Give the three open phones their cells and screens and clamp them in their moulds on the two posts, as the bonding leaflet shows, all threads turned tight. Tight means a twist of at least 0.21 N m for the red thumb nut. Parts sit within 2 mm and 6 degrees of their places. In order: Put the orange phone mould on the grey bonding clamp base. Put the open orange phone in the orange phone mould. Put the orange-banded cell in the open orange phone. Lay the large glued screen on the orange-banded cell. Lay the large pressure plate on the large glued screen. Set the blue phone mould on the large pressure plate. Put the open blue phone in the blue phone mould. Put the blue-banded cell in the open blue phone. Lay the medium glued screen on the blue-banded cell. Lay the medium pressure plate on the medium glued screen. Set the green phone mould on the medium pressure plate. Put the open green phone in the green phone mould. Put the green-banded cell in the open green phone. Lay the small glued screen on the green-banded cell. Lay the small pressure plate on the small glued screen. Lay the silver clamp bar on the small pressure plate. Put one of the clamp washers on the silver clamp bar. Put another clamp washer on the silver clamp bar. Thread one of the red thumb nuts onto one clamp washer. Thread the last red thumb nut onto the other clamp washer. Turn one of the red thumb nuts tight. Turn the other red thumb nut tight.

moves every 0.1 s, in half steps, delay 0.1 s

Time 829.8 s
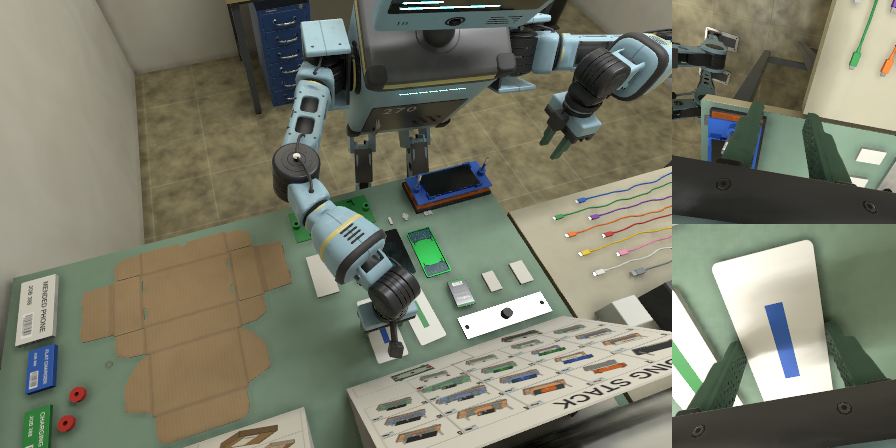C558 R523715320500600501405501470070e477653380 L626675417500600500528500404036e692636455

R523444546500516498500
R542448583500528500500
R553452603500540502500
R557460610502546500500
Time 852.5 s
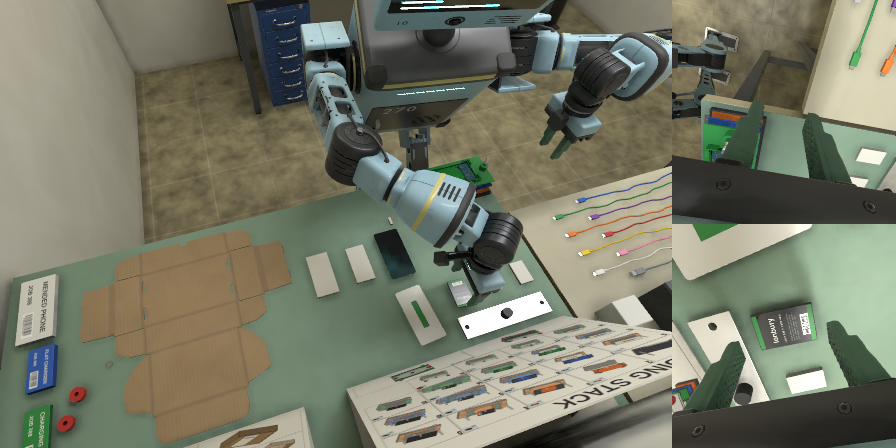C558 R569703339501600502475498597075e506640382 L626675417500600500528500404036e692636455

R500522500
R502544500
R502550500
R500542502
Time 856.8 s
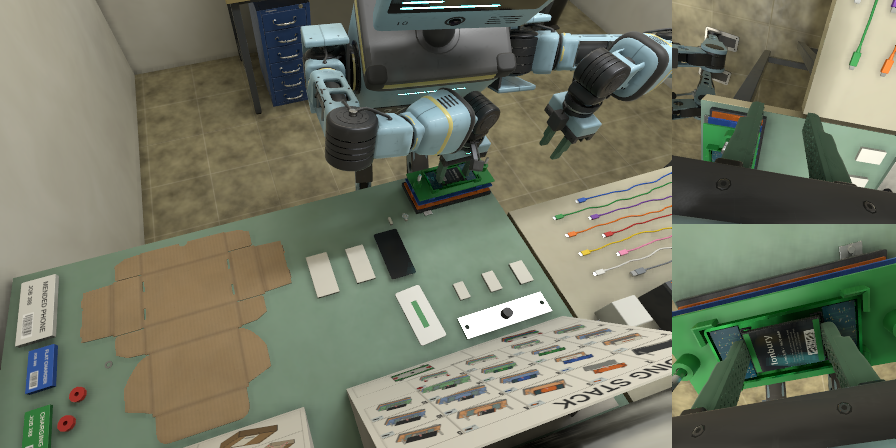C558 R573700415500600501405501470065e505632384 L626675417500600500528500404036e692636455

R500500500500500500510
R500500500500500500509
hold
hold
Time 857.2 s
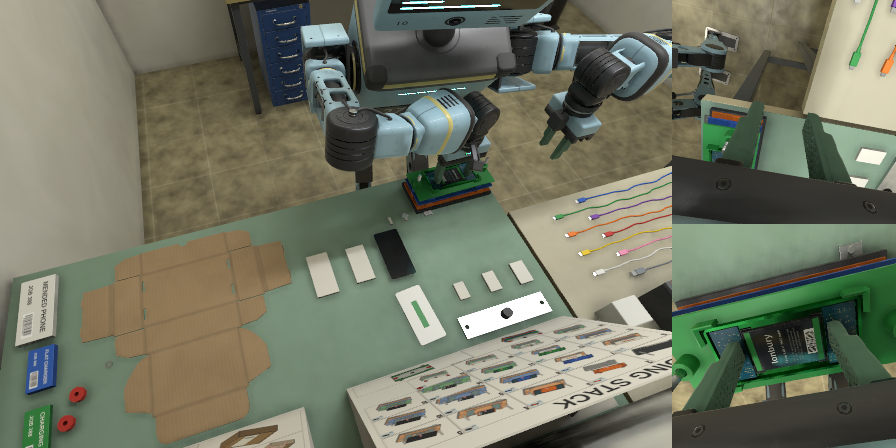C558 R573700415500600501405501470074e505632384 L626675417500600500528500404036e692636455

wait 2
R500476500
R497450495
R480436474e462466505
R457440448
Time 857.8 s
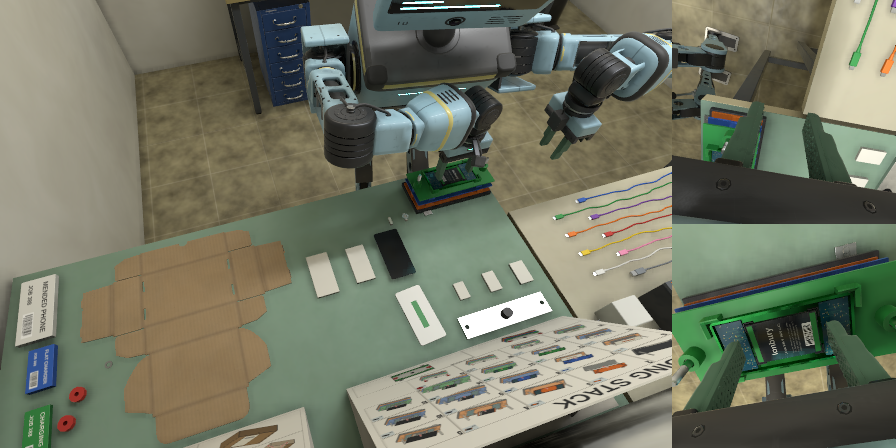C558 R573694415500600501405501470074e503629384 L626675417500600500528500404036e692636455

R439470426
R428506412
R425524409
R425528407e412528502
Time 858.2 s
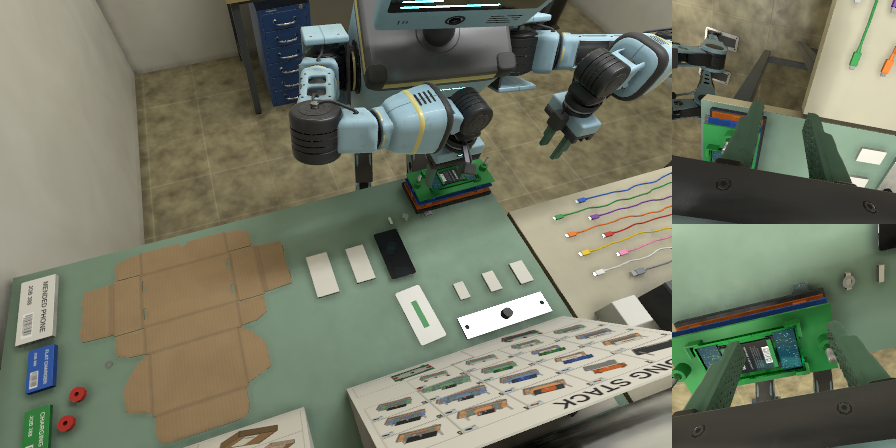C558 R561688400501600501405501470074e486628383 L626675417500600500528500404036e692636455

R425528409e422522508
R425528409
R428532410
R431538417
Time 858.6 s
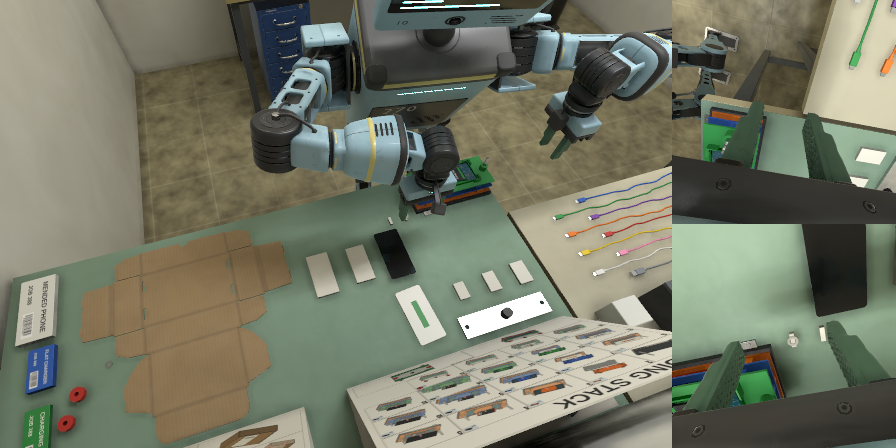C558 R544694380501600501405501470074e468635384 L626675417500600500528500404036e692636455

R451536442
R472534468
R491522486
hold
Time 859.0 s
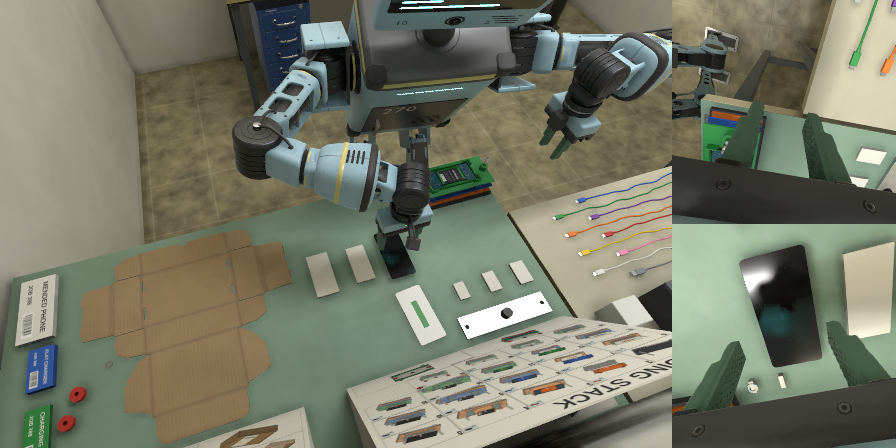C558 R533702367501600501405501470074e459641386 L626675417500600500528500404036e692636455

hold
hold
R500524500
R500546500
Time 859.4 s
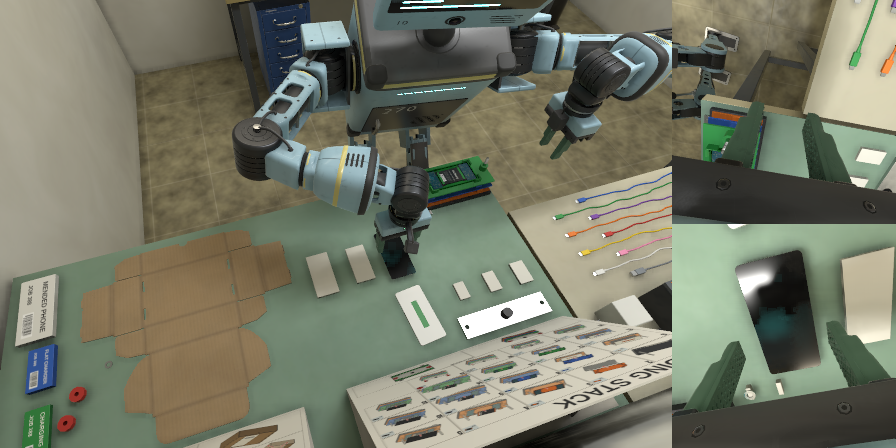C558 R533703366501600501405501470074e459642386 L626675417500600500528500404036e692636455

R500552500
R502540500
R500522502
hold
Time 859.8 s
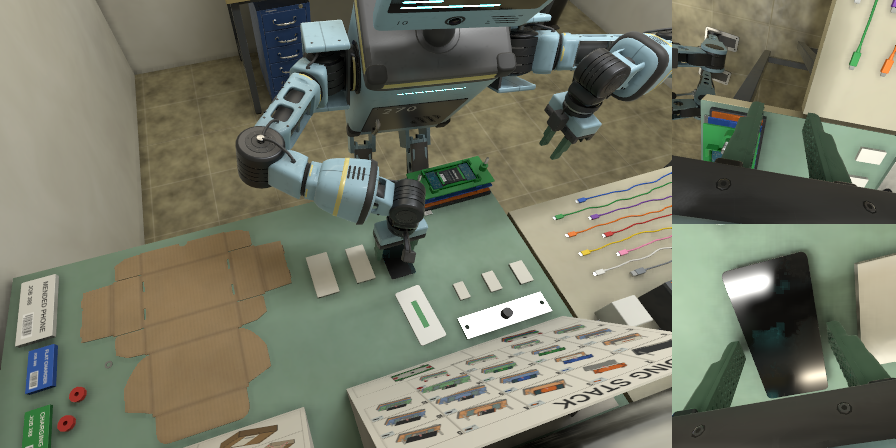C558 R533713366501600501405501470074e460647385 L626675417500600500528500404036e692636455

R500500500
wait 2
R500502498
R500502498500500502486e504492499
hold
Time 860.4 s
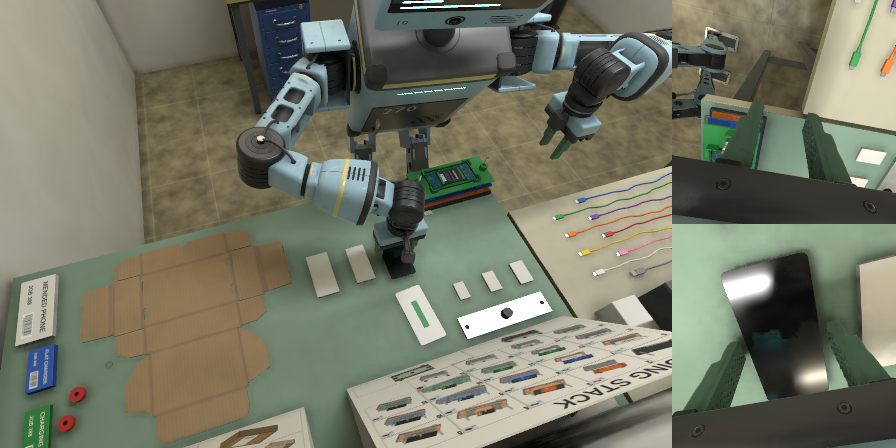C558 R533714366500600501405501470074e460647385 L626675417500600500528500404036e692636455

hold
hold
R500496500
R500474500500502500495
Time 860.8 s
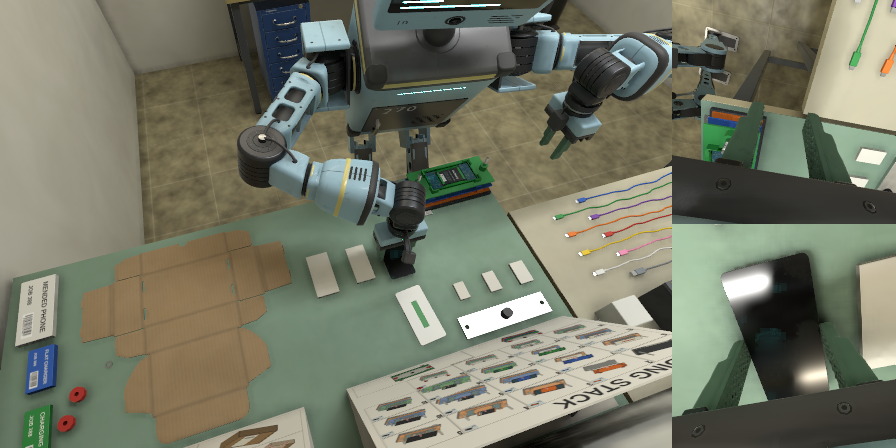C558 R533714366500600501405500470063e460646385 L626675417500600500528500404036e692636455

R503446503500508500500
R512414516500528500500
R523396529500548500500
R541406552500560500500e526436504
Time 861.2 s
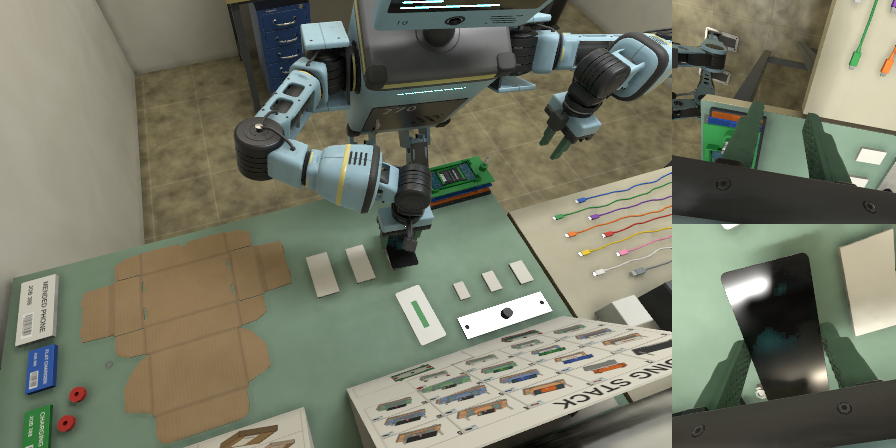C558 R535699368500600501401500485063e460641386 L626675417500600500528500404036e692636455

R555428569500568500500
R561454578500572500500
R564474581500572500500
R564488581502572500500e564456501
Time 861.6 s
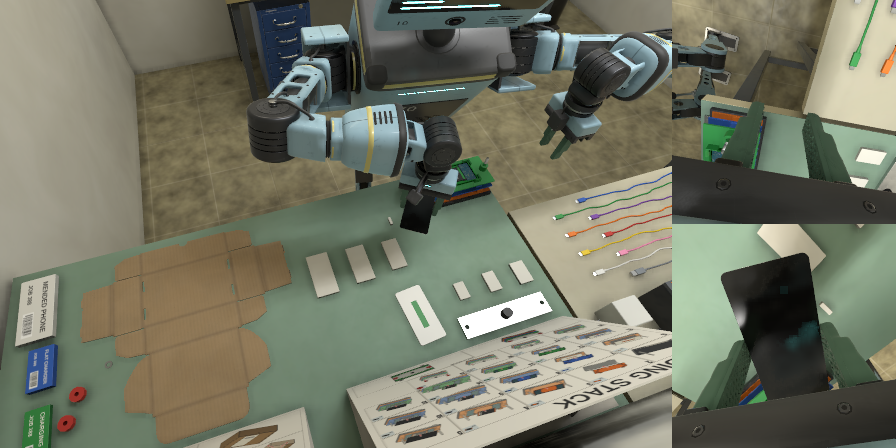C558 R547685383500600500406499535063e469629386 L626675417500600500528500404036e692636455

R565494583501572498500
R568498589500572498500
R573504592500572500500
R572520590500566500500
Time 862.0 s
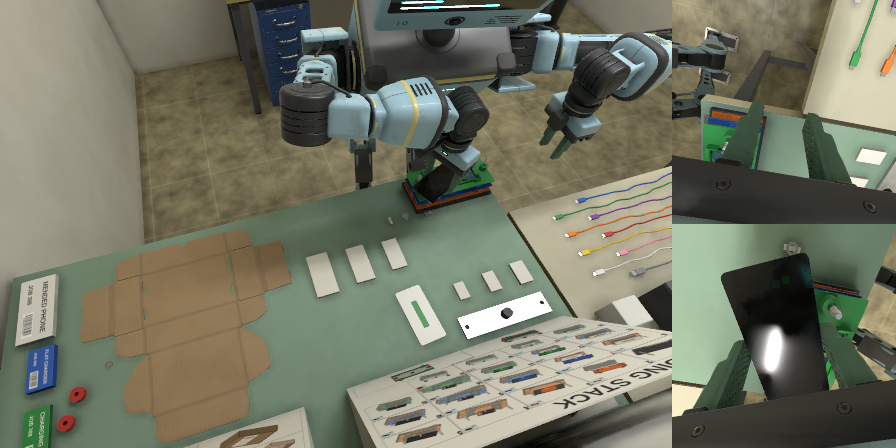C558 R561684402500600500438499579063e485620387 L626675417500600500528500404036e692636455

R564538581501556498500e593480519
R539552552501534498500
R515554519500516500500
R502534501
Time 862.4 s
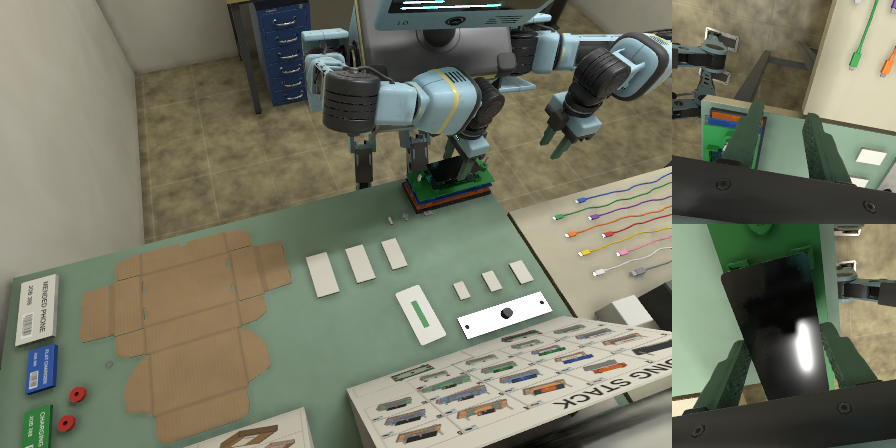C558 R573693417499600501468499595063e504616390 L626675417500600500528500404036e692636455

hold
hold
hold
R500506500500500498500
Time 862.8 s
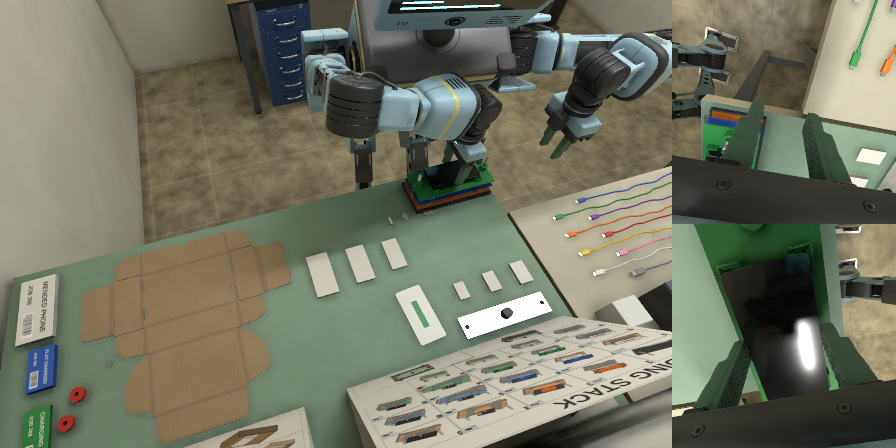C558 R573696417499600501469499595063e506617389 L626675417500600500528500404036e692636455

R500514500
R500516500
R500516500
hold
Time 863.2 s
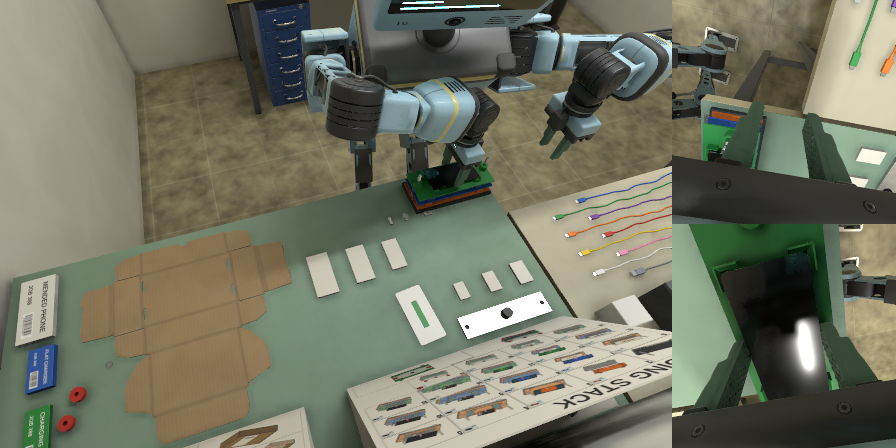C558 R573699417500600501469499595063e506618389 L626675417500600500528500404036e692636455

hold
R500500500
hold
R500500500502502500510
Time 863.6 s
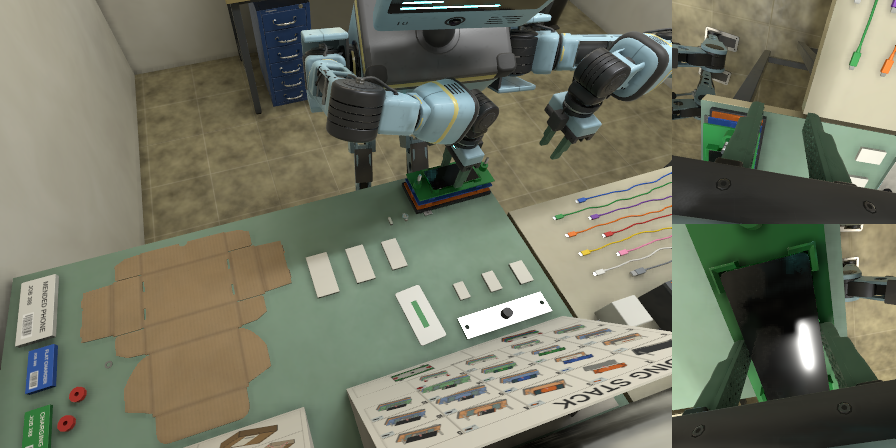C558 R573699417500600501469499595063e506619389 L626675417500600500528500404036e692636455

R500500500502502500509
R500500500500500500500
hold
hold
hold
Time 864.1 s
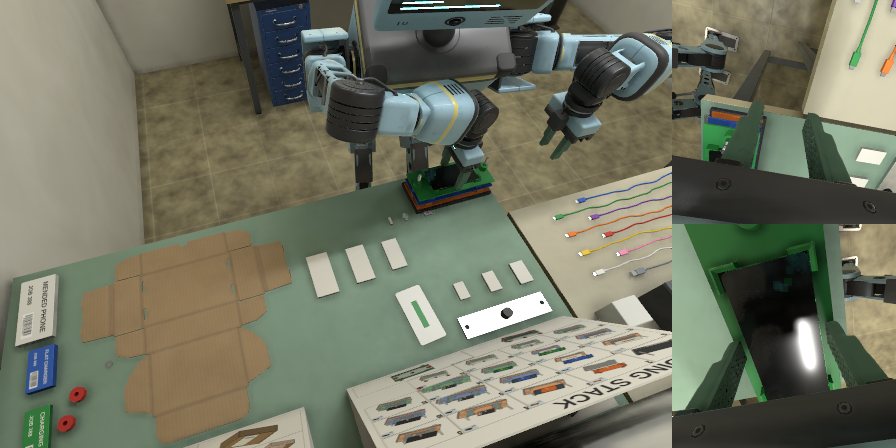C558 R573699417500600501470499595072e506619388 L626675417500600500528500404036e692636455

R500474500500498500500
R498448492500494500500
R486442456500480500500
R475450418500464500500
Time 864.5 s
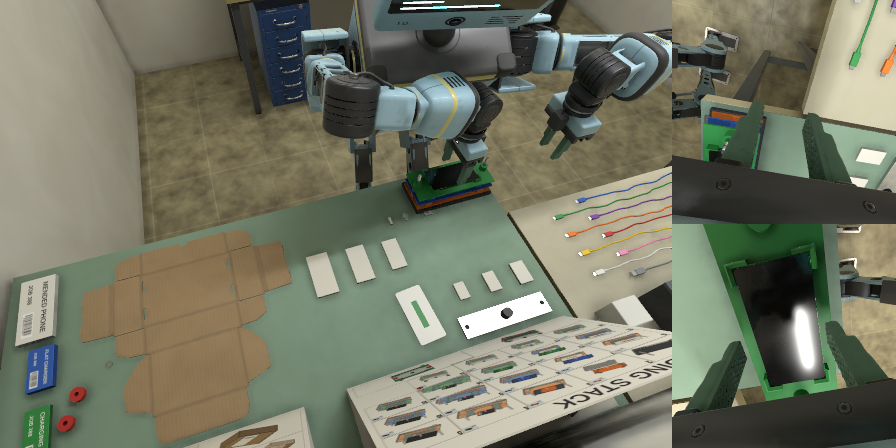C558 R573692415500600501466499594072e504617389 L626675417500600500528500404036e692636455

R467474395500450500500e437522484
R463498385500442500500e443534483
R462512384500438500500e448544481
R465516387498434500500e459542485
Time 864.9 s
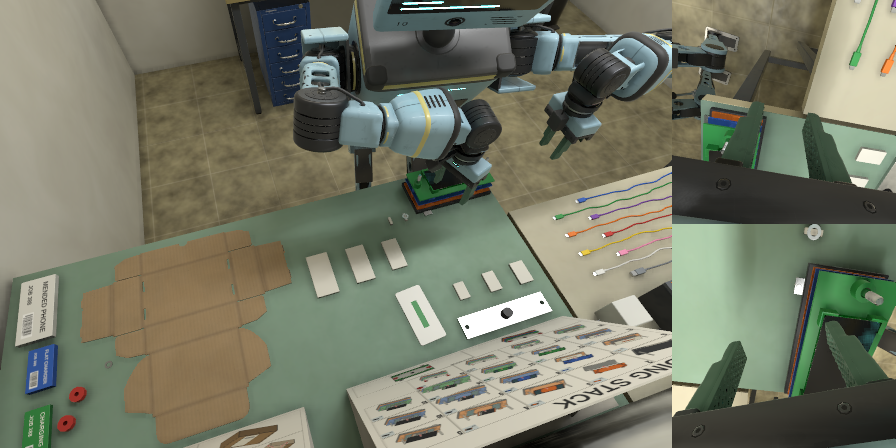C558 R565688392501600502433499574072e490622386 L626675417500600500528500404036e692636455

R466518391498432500500
R467520393498432500500
R466520391498432500500
R466518391498432500500
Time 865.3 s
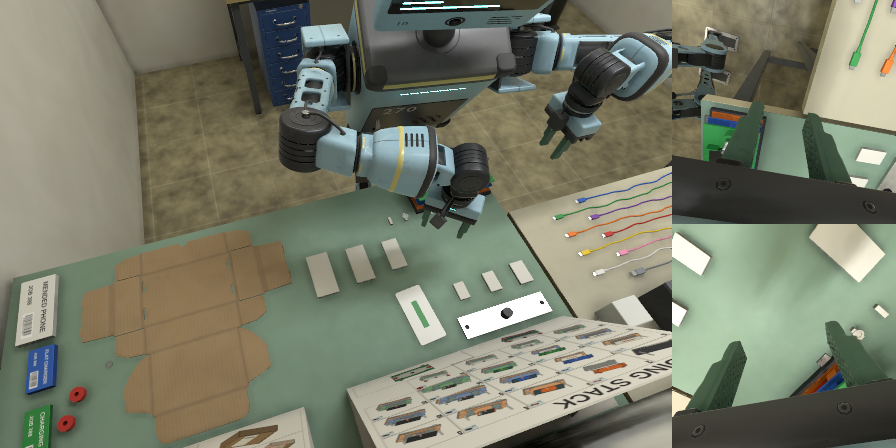C558 R557692367501600502405500532072e483631383 L626675417500600500528500404036e692636455

R467518386500432500500
R466522383500436500500e513530493
R467528385498442500500e523526495
R467532393498450500500
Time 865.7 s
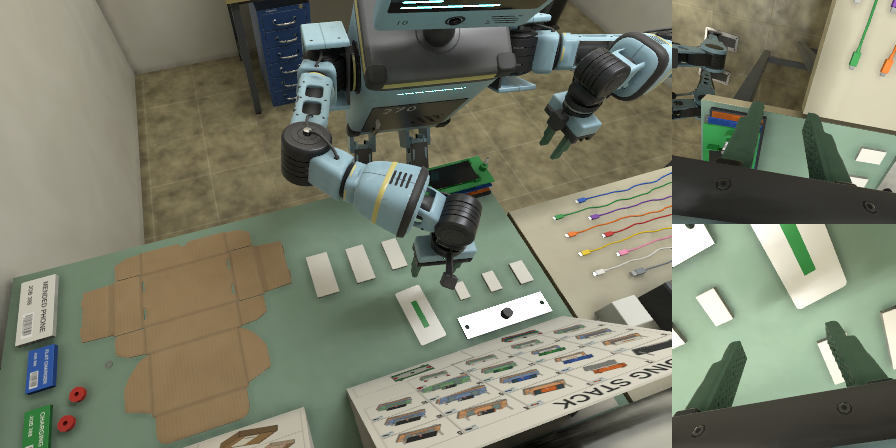C558 R550697342501600502401501484072e483639381 L626675417500600500528500404036e692636455

R478534423498466500500
R489530455498480500500
R497520480498490500500
R501506494
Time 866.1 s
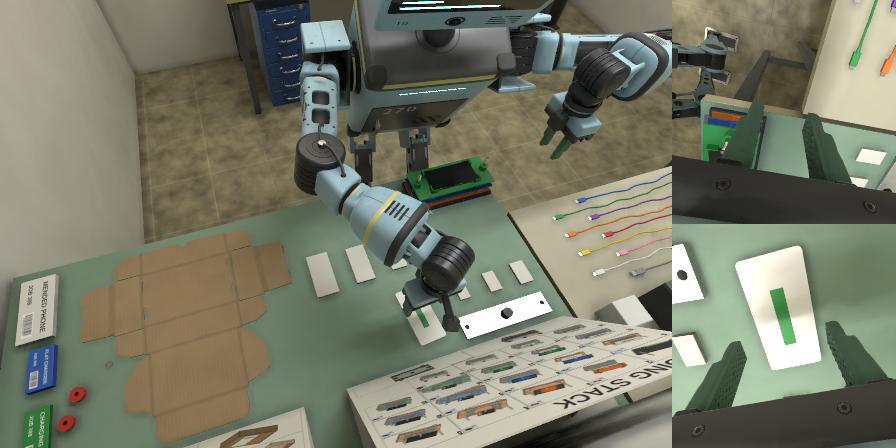C558 R545704328500600502407501462072e489645380 L626675417500600500528500404036e692636455

hold
hold
R502526500
R502550500
R500554500
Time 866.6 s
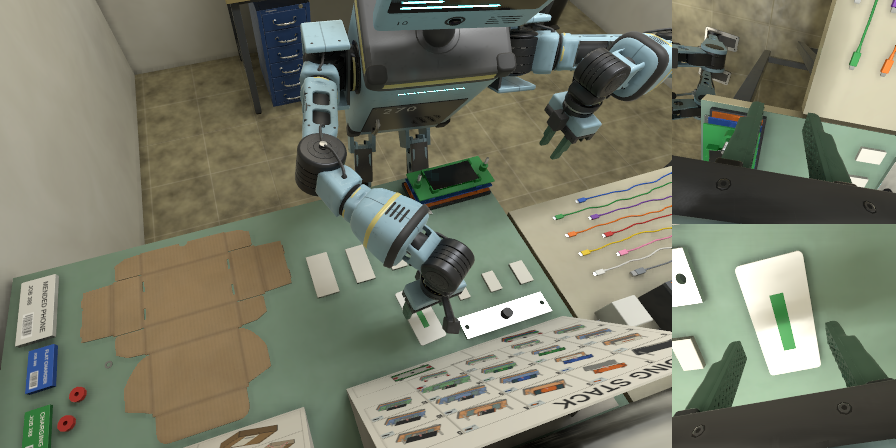C558 R545706327500600501408501462072e490647380 L626675417500600500528500404036e692636455

R500538500
R500522502
hold
hold
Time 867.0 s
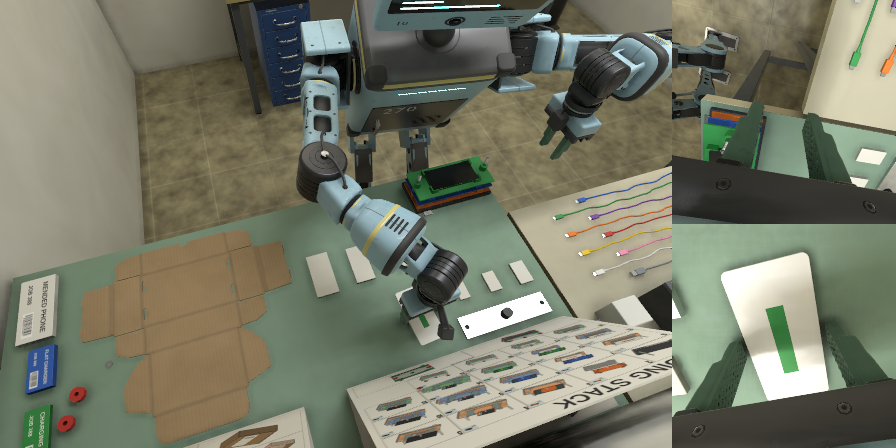C558 R545715327500600502408501462072e490651379 L626675417500600500528500404036e692636455

hold
R500500500500500498487
hold
hold
hold
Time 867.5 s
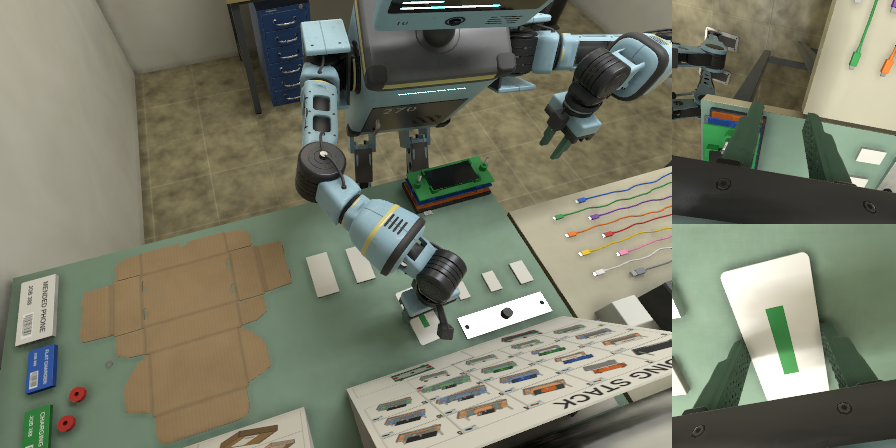C558 R545715327501600501408502462063e489651379 L626675417500600500528500404036e692636455

R500488500
R501468504500504500494
R508450527500512500500
R521444563500526500500
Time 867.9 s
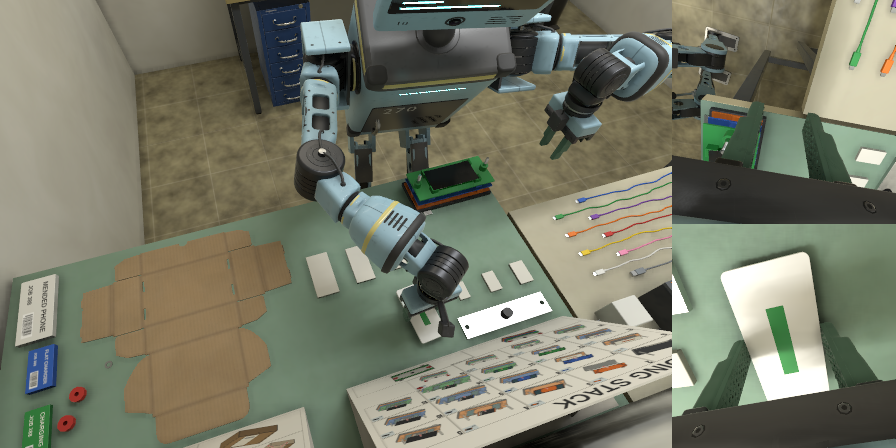C558 R545711328501600501407502464063e489650379 L626675417500600500528500404036e692636455

R528446592500540500500
R533452605500550500500e473454506
R534460611502558500500e485454508 Le500500500
R535464613502562500500
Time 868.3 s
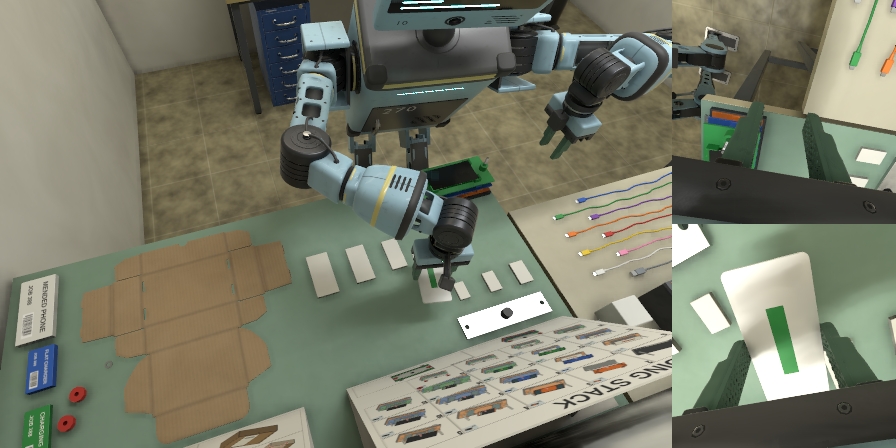C558 R552699348501600500400501495063e483641381 L626675417500600500528500404036e692636455

R534466611502566500500
R533466607502568500500
R533468607502566500500e519458510
R533466607502566500500e527454512
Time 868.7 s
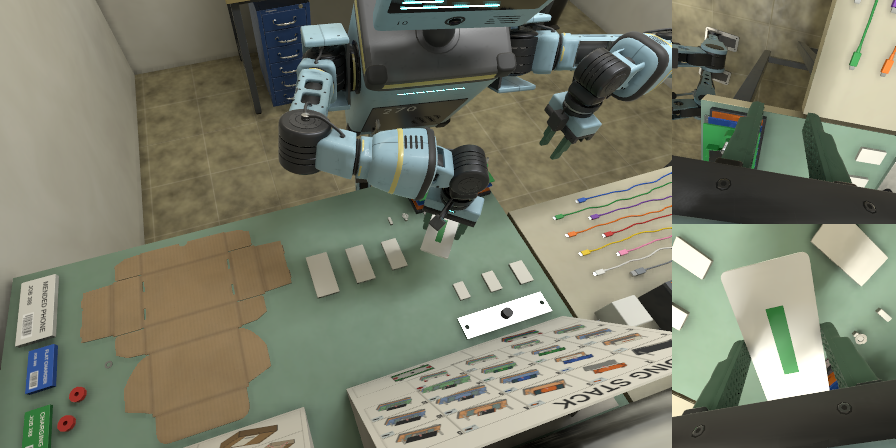C558 R559692372501600500410500544063e483633382 L626675417500600500528500404036e692636455

R536466609502566500500e534452515
R536466611502564500500e541448519
R535470613502562500500e549446524
R537478615500556500500e555450526
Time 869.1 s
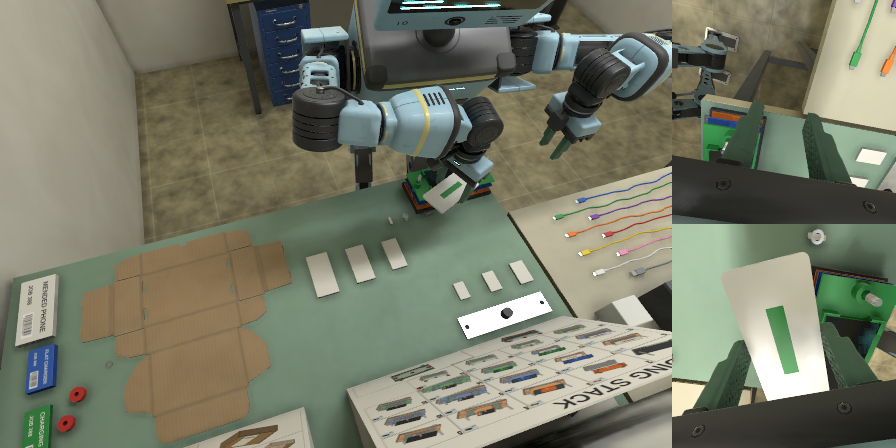C558 R567684396500600501441500581063e490622386 L626675417500600500528500404036e692636455

R532502601500546500500e556466522
R523538573502532500500e548490511
R513556540502520500500
R506558515
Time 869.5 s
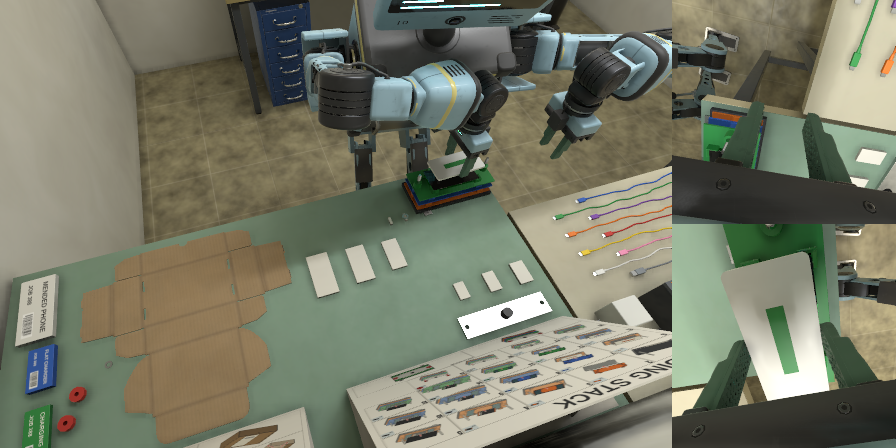C558 R573688416500600501468499595063e502614390 L626675417500600500528500404036e692636455

R500542502
hold
R500502500
hold
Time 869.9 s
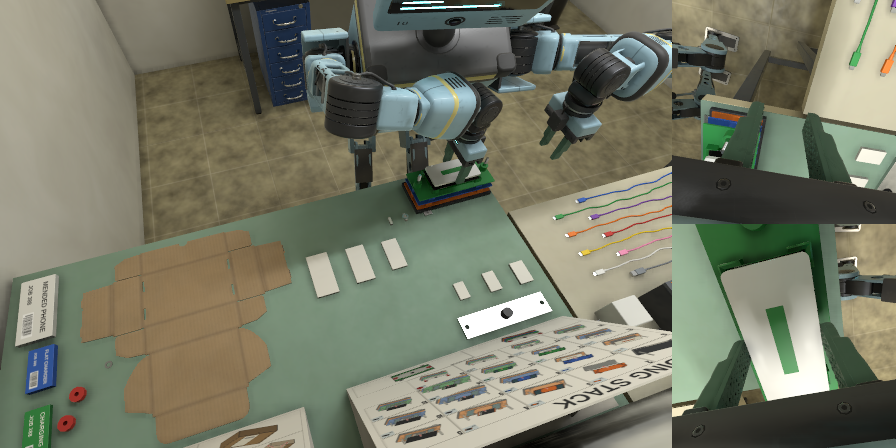C558 R573695417500600501470499595063e505617389 L626675417500600500528500404036e692636455

R500500500
R500504500
R500510500
R500514500
R500516500
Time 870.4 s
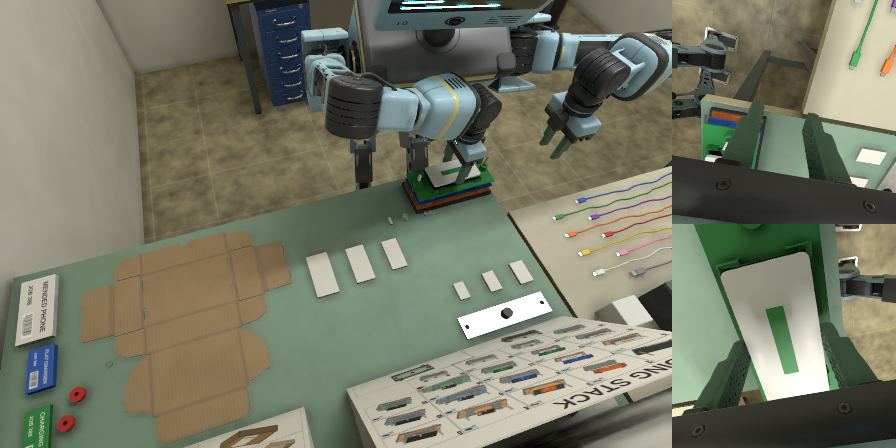C558 R573696417500600501470499595063e505618389 L626675417500600500528500404036e692636455

R500512500
R498506500
hold
hold
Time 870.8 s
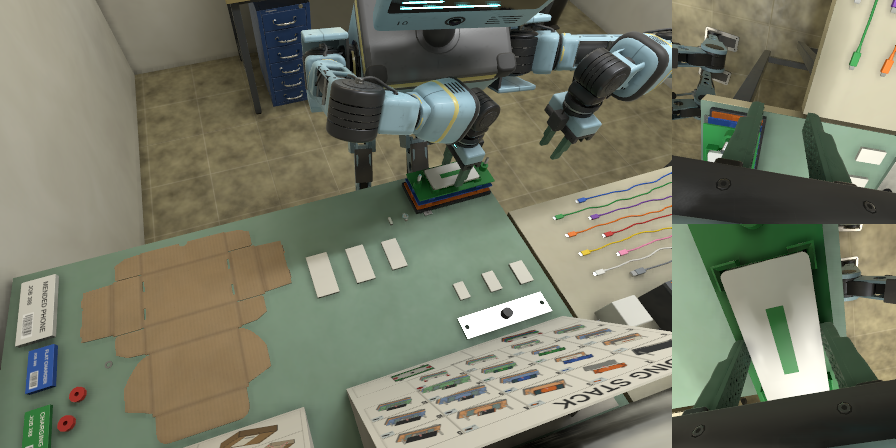C558 R573698417500600501470499595063e506619389 L626675417500600500528500404036e692636455

hold
R500500500500500500510
R500500500500500500509
hold
hold
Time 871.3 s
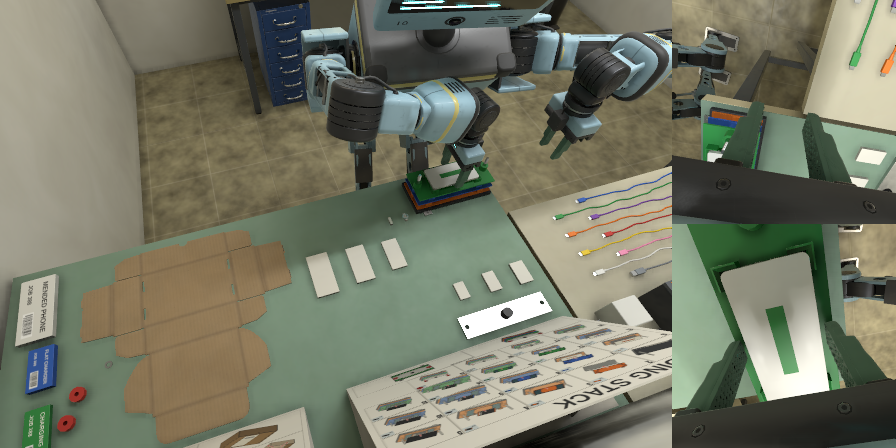C558 R573698417500600501470499595073e506619389 L626675417500600500528500404036e692636455

hold
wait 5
R500474500 L490506474500508500500
R493448496500500500490 L480514441500518500500
R460444479500496500500 L469520411500532500500
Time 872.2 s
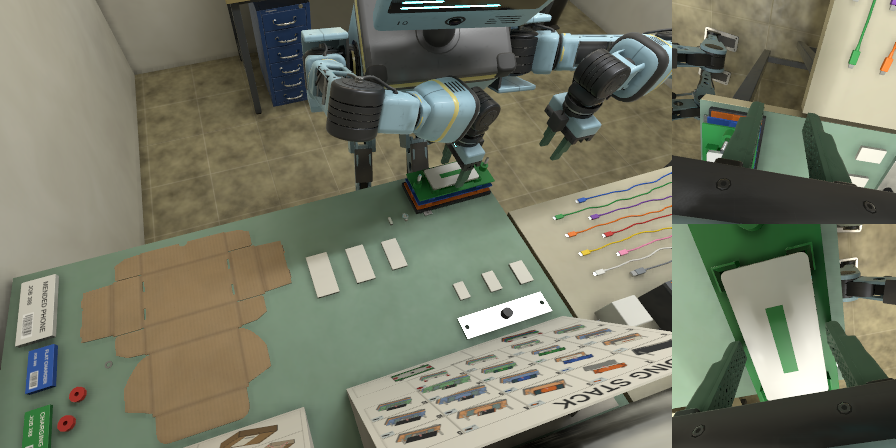C558 R573696417500600501470499595072e506618389 L625676415500600500525500403036e691636453

R421456461500490500479e401484497 L460524390500546500500
R395470449502486500500e372498497 L455528379500556500500
R386484444502484500490e365514503 L455530377500564498500
R386492444500482500500e367524511 L458530381498568499500
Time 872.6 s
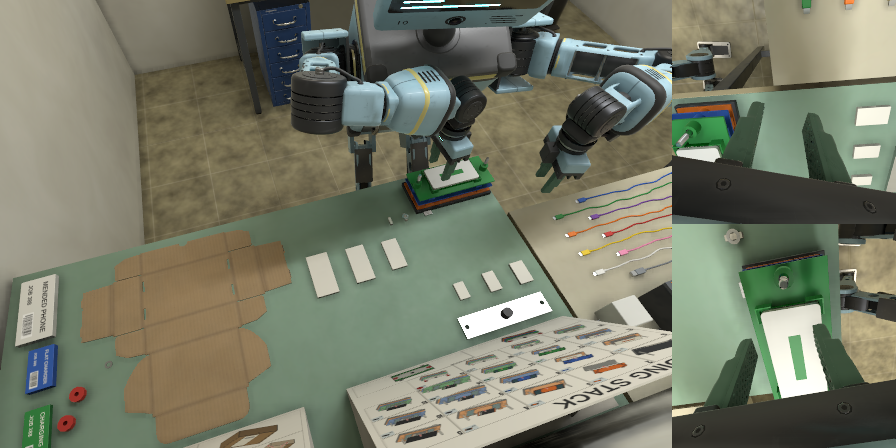C558 R558686409501600501463499593051e486615389 L617681392499600501493501400036e681637434

R386494444498480500489e369530520 L458526381498570500500
R384494445499482502500e374534532 L458526381498572500500
R389496448500484502496e386532541 L458528381498572500500
R414498458500490502500 L459528384498566500500
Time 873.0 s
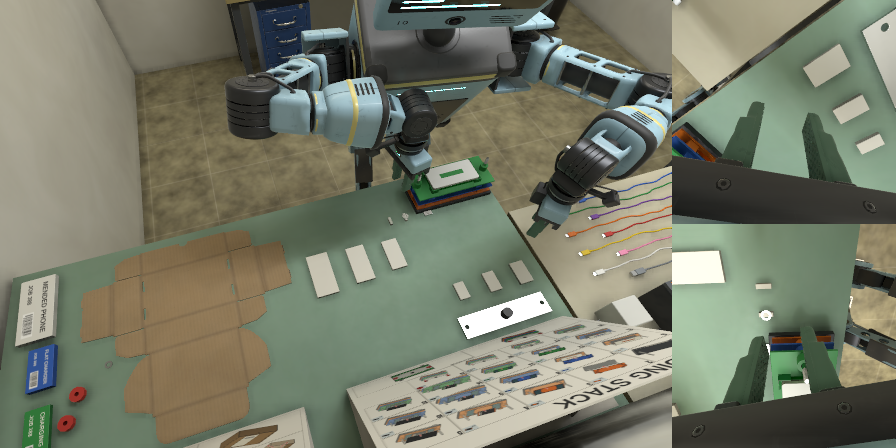C558 R533685397501600500451500587030e456622393 L608687366500600501444500417036e665640416

R442498471500494502500 L461526388498560500500
R470498485 L467526401498550500500
L472526416498538500500
L474524424498532500500
